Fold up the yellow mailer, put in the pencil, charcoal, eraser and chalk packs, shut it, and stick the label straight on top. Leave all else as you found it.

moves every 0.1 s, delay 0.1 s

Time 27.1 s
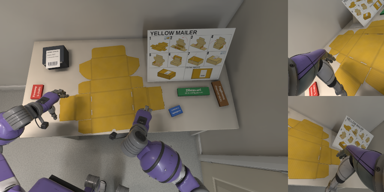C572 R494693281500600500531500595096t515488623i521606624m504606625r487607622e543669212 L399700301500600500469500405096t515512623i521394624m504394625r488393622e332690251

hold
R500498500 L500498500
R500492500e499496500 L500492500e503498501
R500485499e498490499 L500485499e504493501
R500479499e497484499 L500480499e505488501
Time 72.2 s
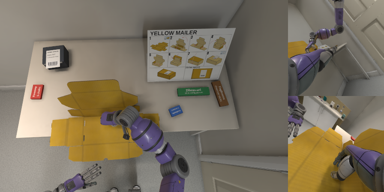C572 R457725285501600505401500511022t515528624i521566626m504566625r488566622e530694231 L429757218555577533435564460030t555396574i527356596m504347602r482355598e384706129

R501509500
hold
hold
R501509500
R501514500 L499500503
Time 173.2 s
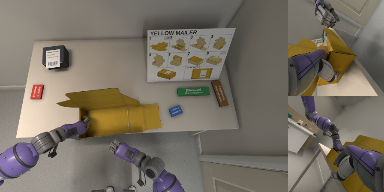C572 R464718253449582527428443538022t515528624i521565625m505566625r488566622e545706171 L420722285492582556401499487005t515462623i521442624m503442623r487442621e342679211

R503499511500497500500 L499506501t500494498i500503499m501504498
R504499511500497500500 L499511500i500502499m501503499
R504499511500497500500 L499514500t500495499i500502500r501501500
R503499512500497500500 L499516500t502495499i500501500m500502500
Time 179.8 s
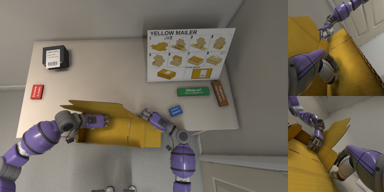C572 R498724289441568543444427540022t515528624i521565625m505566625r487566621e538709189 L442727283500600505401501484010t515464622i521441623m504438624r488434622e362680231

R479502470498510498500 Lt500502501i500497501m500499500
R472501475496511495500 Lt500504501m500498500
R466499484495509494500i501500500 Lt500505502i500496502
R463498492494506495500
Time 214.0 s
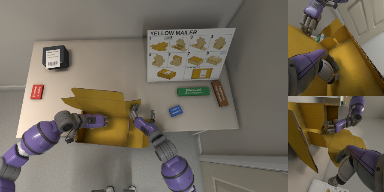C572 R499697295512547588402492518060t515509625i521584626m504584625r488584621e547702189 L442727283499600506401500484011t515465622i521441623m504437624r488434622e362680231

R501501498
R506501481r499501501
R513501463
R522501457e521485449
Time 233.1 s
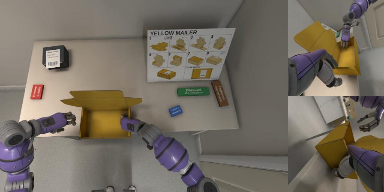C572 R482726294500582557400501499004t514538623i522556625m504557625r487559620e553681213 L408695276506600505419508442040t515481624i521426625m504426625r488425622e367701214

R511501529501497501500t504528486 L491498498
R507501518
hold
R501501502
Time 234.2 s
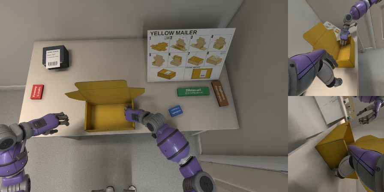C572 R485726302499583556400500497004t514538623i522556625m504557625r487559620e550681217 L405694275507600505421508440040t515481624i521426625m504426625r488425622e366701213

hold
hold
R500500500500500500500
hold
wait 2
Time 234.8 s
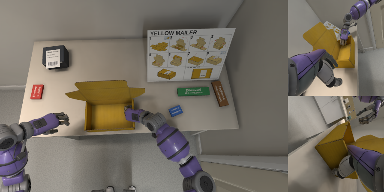C572 R485726302499583556400500497004t514538623i523556625m504557625r487559620e550681217 L406694276507600505421508440040t515481624i521426625m504426625r488425622e366701213

Rt501518493i498490496m500494497
Rt500503499i499498499m500499499r500499500
Rt500499500i500501500m500501500r500501500
Rt500499500i501502500m500502500r500502500
Rt500499500i501502500m500502500r500503500
Rt500498500i500502500m500503500r500503500
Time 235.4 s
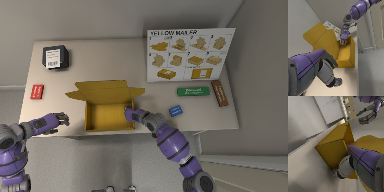C572 R485726301499583556400500497008t514535624i523558625m504559625r487560620e550681217 L405694276507600505421508440040t515481624i521426625m504426625r488425622e366701213

Rt500492500i500507500m500507500r500508501 L500500500
Rt501492500i499506500r500506501
Rt501494500i498505500r500503501
Ri498502501
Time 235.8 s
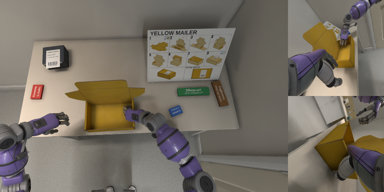C572 R485726301499583556400500497022t514528624i523564625m504566625r487567621e550681217 L405694276507600505421508440040t515481624i521426625m504426625r488425622e366701213

R500495500499500500500m500500501
R500481500493500500500
R500469500487500500500
R499465499485501499500r500501500
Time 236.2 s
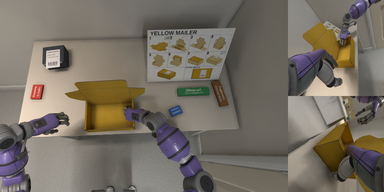C572 R485720301499586550400500497024t514527624i521566626m504566626r487566622e550677221 L406694276506600505421508440040t515481624i521426625m504426625r488425622e366701213

R500468497486504500500
R501474495488508501500
R501480493489512501500
R501482493490513501500
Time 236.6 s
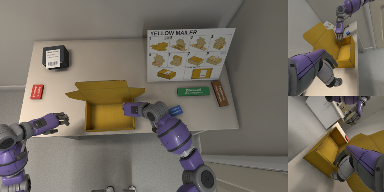C572 R485709299501595533400499505024t514527624i521566626m504566626r487567622e549672225 L405694276506600505421508440040t515481624i521426625m504426625r488425622e366701213

R502483493491514501500
R502483493491514501500
R501486494493511501500
R500492496496506501500
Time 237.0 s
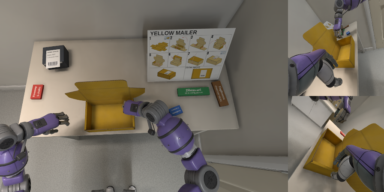C572 R486701295505598519403500525024t514527624i521566626m504566626r487567622e550668225 L406694276507600505421508440040t515481624i521426625m504426625r488425622e366701213

hold
hold
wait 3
R500500499
hold
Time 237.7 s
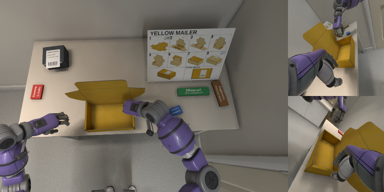C572 R486700294505599517404500528024t514527624i521566626m504566626r487567622e550668225 L406694276507600505421508440040t515481624i521426625m504426625r488425622e366701213

hold
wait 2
L501499500501502500500
L503498500503505499500e496498499
L505497499505508499500
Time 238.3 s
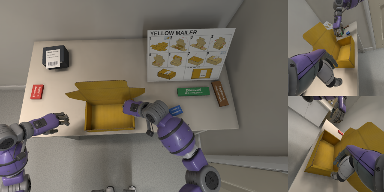C572 R486700294505599517404500528024t514527624i521566626m504566626r487567622e550668225 L406694276507600506419509442040t515481624i521426625m504426625r488425622e365701213

L506496498507511498500e492497496
L508494498510514497500e488496494
L510492497512516497500e487495494
L512490495513517495500e487495493
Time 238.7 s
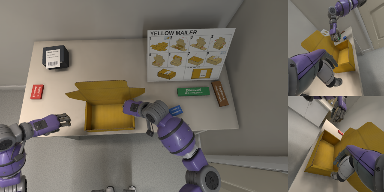C572 R486700294505599517404500528024t514527624i521566626m504566626r487567622e550668225 L409692275512598517411518458040t515481624i521426625m504426625r488425622e361699211

L513488494515519494500e484494491
L514486493516520492500e483492491
L515482491518520491500e482491490
L516479490520519489500e480489488
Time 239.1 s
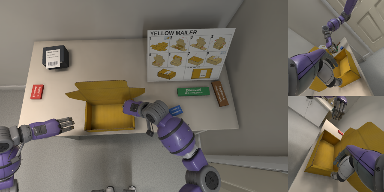C572 R486700294505599517404500528024t514527624i521566626m504566626r487567622e550668225 L416686273528590533406533490040t515481624i521426625m504426625r488425622e354696208

L515476489520518487500e479488487
L513473490520516485500e479486487
L511470491521512483500e479484486
L508467494521508481500e478483484
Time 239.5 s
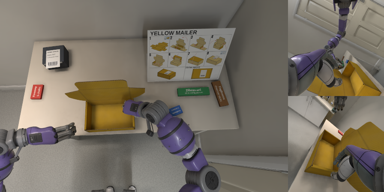C572 R486700294505599517404500528024t514527624i521566626m504566626r487567622e550668225 L423674269554570547416548525040t515481624i521426625m504426625r488425622e344690202

L503466498519503481500e479481485
L497466504517497481500e479479484
L491468509515492483500e481478484
L486470513512487484500e483478483
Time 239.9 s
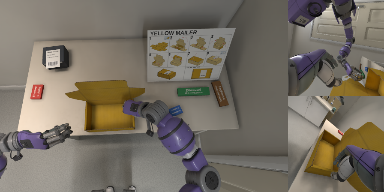C572 R486700294505599517404500528024t514527624i521566626m504566626r487567622e550668225 L423658270569539562430560540040t515481624i521426625m504426625r488425622e335681196

L483474515507484485500e485480483
L481480514502483486500e487482484
L480484512498483488500e490485485
L481489510494484490500e492486486
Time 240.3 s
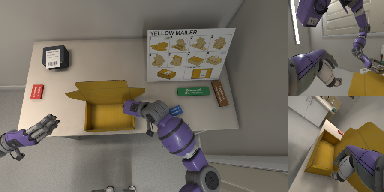C572 R486700294505599516404500528024t514527624i521566626m504566626r487567622e550668225 L416647276558520579436571529040t515481624i521426625m504426625r488425622e329672189

L482496509491485492500e493487487
L484505509488485494500e493487488
L486514507485486498500
L489523505482488502500
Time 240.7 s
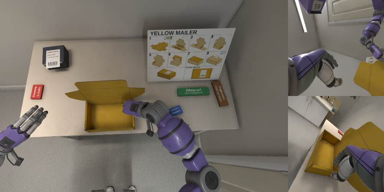C572 R486700294505599517404500528024t514527624i521566626m504566626r487567622e550668225 L407648281541528586439579503040t515481624i521426625m504426625r488425622e326666184

L489532504478488503500e497491494
L486539506474486503500e501503498
L485540507473485501500e505515504
L485535509475485499500e508522509
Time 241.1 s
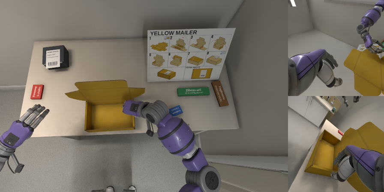C572 R486700294505598517404500528024t514527624i521566626m504566626r487567622e550668225 L401663283524558578439571466040t515481624i521426625m504426625r488425622e326667183

L488532508477485497500e511525513
L492529506479487497500e513525516
L496527503480488498500e514524518
L500524500481490498500e515521519
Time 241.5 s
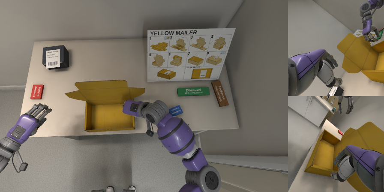C572 R486700294505598517404500528024t514527624i521566626m504566626r487567622e550668225 L397678285513580558452556433040t515481624i521426625m504426625r488425622e332677189

L503522497482492499500e515518519
L505519495482493500500e514515519
L506517493483494500500e514513519
L507514492485496501500e513511517
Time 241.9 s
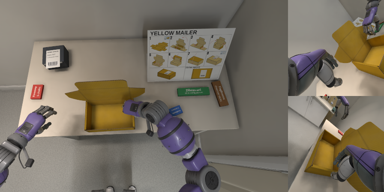C572 R486700294505598517404500528024t514527624i521566626m504566626r487567622e550668225 L398687283508593536461536415040t515481624i521426625m504426625r488425622e338684197

L507512492487497501500e513510516
L507509492489498501500e512507515
L507507492490498501500e511506514
L505505494492499502500e509504512
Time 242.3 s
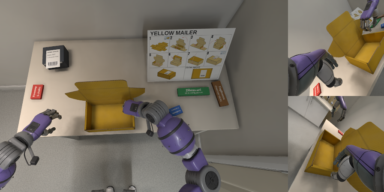C572 R486700294505599517404500528024t514527624i521566626m504566626r487567622e550668225 L401692278506598518465519408040t515481624i521426625m504426625r488425622e343688203

L504504495493499502500e507502510
L503503495494499501500e506502508
L502502497e504501504
L502501498498500501500e503501503
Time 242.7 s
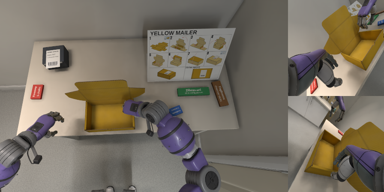C572 R486700294505598517404500528024t514527624i521566626m504566626r487567622e550668225 L402694276503600509466510407040t515481624i521426625m504426625r488425622e345688206

L501500499
hold
hold
hold
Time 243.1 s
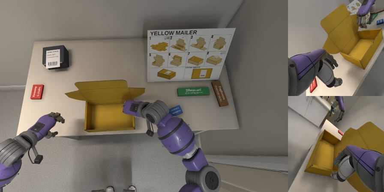C572 R486700294505599517404500528024t514527624i521566626m504566626r487567622e550668225 L403694275503600508466508406040t515481624i521426625m504426625r488425622e346688207

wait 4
R514499503499507500500t501494501i500506500m500506500r500505500
R527499507499514501500t501489501i500512500m500512500r500511500
R533499509499517502500t500484501i500516500m500515500r500515500e515493487 L500499500
R534499509498518502500t500483500i500517500m500516500r500517500
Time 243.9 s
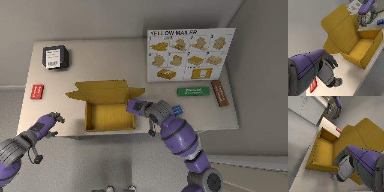C572 R493700296506599515409499541040t515520625i521574626m504574626r487575622e554667221 L403694275503600508466508406040t515481624i521426625m504426625r488425622e346688207

R533499509498518502500m500512500
R533499509499517502500
R534499509499517502500
R533499508499517502500
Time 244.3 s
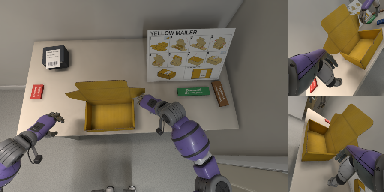C572 R508699300506599511422498563068t515506625i521588626m504588626r487589622e559665216 L402694275503600508466509406040t515481624i521426625m504426625r488425622e346688207

R532499508499517502500
R533499509498518501500
R533498509498518501500
R534498509499517502500
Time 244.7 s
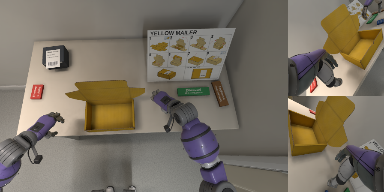C572 R522699303505600507441498581068t515505625i521588626m504589626r487589622e561663213 L402694275503600508466508406040t515481624i521426625m504426625r488425622e346688207

R534499509499517502500
R532499508499517501500
R532498508499517501500
R533499509499517502500e502494500
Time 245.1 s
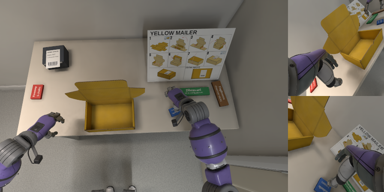C572 R536698306504600504464498593068t515505625i521588626m504589626r487589622e563662212 L402694275503600508466508406040t515481624i521426625m504426625r488425622e346688207

R534499509499518502500
R533499509498518501500
R533498509498518501500
R530499508499516502500
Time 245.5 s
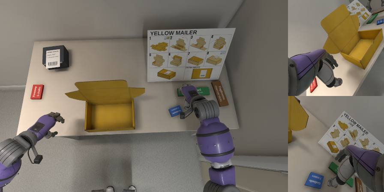C572 R550698310501600500490500599068t515505625i521588626m504589626r487589622e562660214 L403694275503600508466508406040t515481624i521426625m504426625r488425622e346688207

R519499504500510501500
R507500501
hold
hold
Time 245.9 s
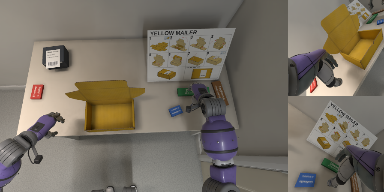C572 R557697312500600500502500600068t515505625i521588626m504589626r487589622e562660214 L402694275503600508466508406040t515481624i521426625m504426625r488425622e346688207

hold
B503495503
B509487507
B515479511
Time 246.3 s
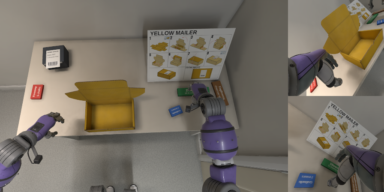C572 R557697314500600500501500600068t515505625i521588626m504589626r487589622e564660217 L403693276503600508467509406040t515481624i521426625m504426625r488425622e348688207

L503501502500500500500 B518473514
B519471515
B518474513
B514481510
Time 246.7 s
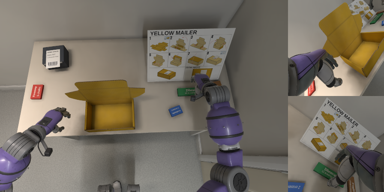C572 R563698326500600500497500600068t515505625i521588626m504589626r487589622e572660229 L411694282502600509470509405040t515481624i521426625m504426625r488425622e357689211

B507490506
hold
hold
hold
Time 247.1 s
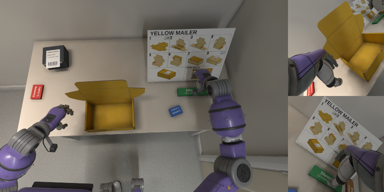C572 R563697329500600500496500600068t515505625i521588626m504589626r487589622e574660232 L411694284502600509471509405040t515481624i521426625m504426625r488425622e359689212

hold
hold
R500500500
hold
hold
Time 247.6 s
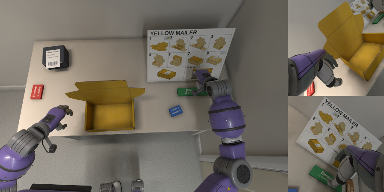C572 R563697329500600500496500600068t515505625i521588626m504589626r487589622e574660232 L411694284502600508471509405040t515481624i521426625m504426625r488425622e359689212

L500500500
hold
R500512500 L494500499500504500500t500505500i500494500m500495500r500495500
R499534502 L484501498500511500500t500510500i500490500m500490500r500490500
R499537502 L476501498500516500500
R499520501 L473501498500517500500
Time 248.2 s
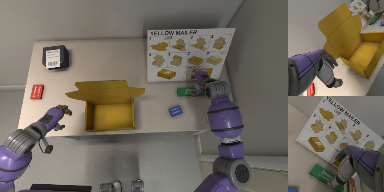C572 R563707330500600499496501600068t515505625i521588626m504589626r487589622e573664232 L407694283503600508461509408053t515487624i521419626m504419625r488418622e354686207

R500504500 L473500497500517500500
L473500496500517500500
L473501497500517500500
L473501497499518500500
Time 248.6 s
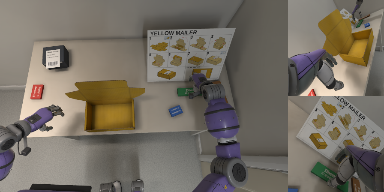C572 R563709330500600500496500600068t515505625i521588626m504589626r487589622e573664232 L396694282505600507439509421059t515490624i521416625m504416625r488415622e349681200

L480500498500514500500
L490500499
hold
hold
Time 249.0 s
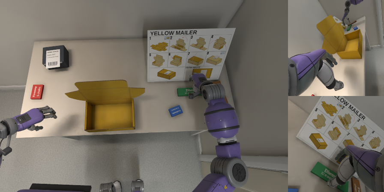C572 R563709330500600500496500600068t515505625i521588626m504589626r487589622e573664232 L389694281507600506428509432059t515490624i521416625m504416625r488415622e348679199

R500517500t500499500i500501500r500501500
R499533500
R499537500
R499528500
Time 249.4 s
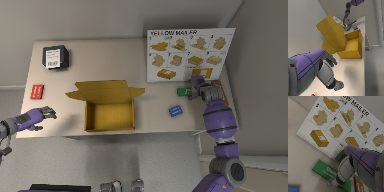C572 R563718330500600500496500600070t515504625i521589626m504589626r487590622e572668232 L389694281506600506428509431059t515490624i521416625m504416625r488415622e348679200

R499523499
R500520500
R500513500
hold
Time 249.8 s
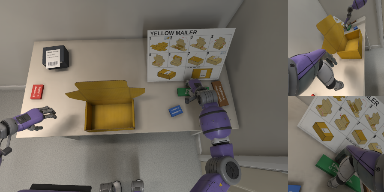C572 R563727330500600500496500600070t515504625i521589626m504589626r487590622e570672232 L389694281506600506428509431059t515490624i521416625m504416625r488415622e348679200

hold
Rt500502500i500499500m500497500r500498500
Rt500507500i500494500m500491500r500492500
Rt500511500i500490500m500488500r500488500
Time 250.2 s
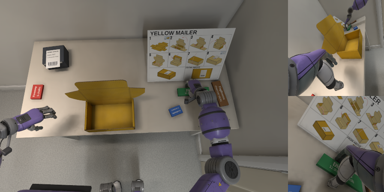C572 R563728330500600500496500600065t515506625i521587626m504586625r487587622e570672232 L389694281506600506428509431059t515490624i521416625m504416625r488415622e348679200

Rt500511500i500490500m500488500r500488500
Rt500510500i500489500m500488500r500488500
Rt500510500i500488500m500493500r500490500
Rt500498500i500493500m501500500r500498500
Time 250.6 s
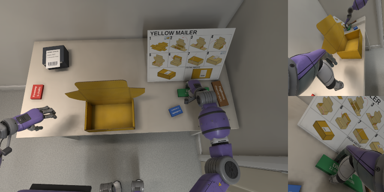C572 R563728330500600500496500600043t515516625i521574626m503574626r487573622e570672232 L389694281506600506428509431059t515490624i521416625m504416625r488415622e348679200

Rt500500499i500498499m501498499r500499499
Rt500514497i499492498m500495498r500497499
Rt502528493i499486496m500491497r501496499
Rt503536490i499481495m500489497r501495499
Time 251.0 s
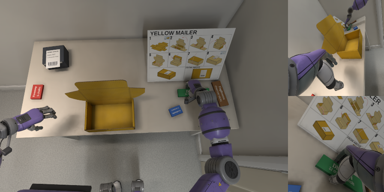C572 R563728330500600500496500600041t516517624i521572625m504572625r487572622e570672232 L389694281506600506428509431059t515490624i521416625m504416625r488415622e348679200

hold
Rt502534490i500480495m500488497
Rt501534490
hold
R500498500
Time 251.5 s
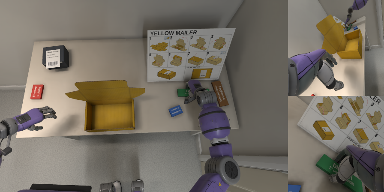C572 R563728330500600500496500600039t516518624i521572625m503572625r488572621e570672232 L389694281506600506428509431059t515490624i521416625m504416625r488415622e348679200

R500484500
R499468500
R494459497e509483498
R486461493e510483495
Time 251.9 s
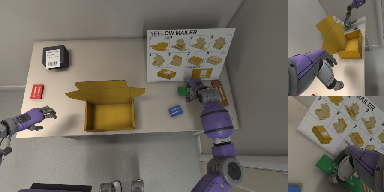C572 R562717329500600500496500600039t516517624i521572625m503572625r488572621e573667231 L389694281506600506428509431059t515490624i521416625m504416625r488415622e348679200

R474470487
R463482482
R457489478
R454492477
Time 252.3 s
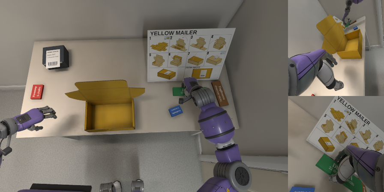C572 R547708322501600500496500600039t516517624i521572625m503572625r488572621e576665228 L389694281506600506428509431059t515490624i521416625m504416625r488415622e348679200

R453492476
R452492476
R453492476t500534490m501489497
R453492477
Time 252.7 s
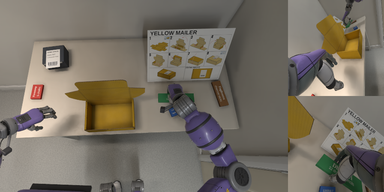C572 R527704312500600500496500600039t516517624i521572625m504572625r488572621e575666229 L389694281506600506428509431059t515490624i521416625m504416625r488415622e348679200

R454492477e490503512
R454492477
R454492477500499500500
R452492476
